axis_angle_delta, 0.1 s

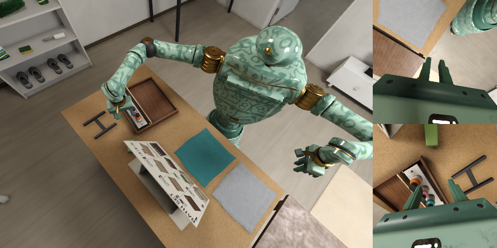R 455 -546 938, 1 0 -100, 70 -71 0, 64. L 399 284 1052, 0 0 -100, -100 1 0, 20. Base. Camera 779 -144 1745, -46 -10 -88, -39 91 10

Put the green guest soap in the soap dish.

right position: 4.5 3.2 -0.1; rotation: -0.05 -0.03 -1.00 4.5
left position: 0.0 0.0 0.0; rotation: -0.87 0.49 0.04 0.1
base: 0.0 0.0 0.0
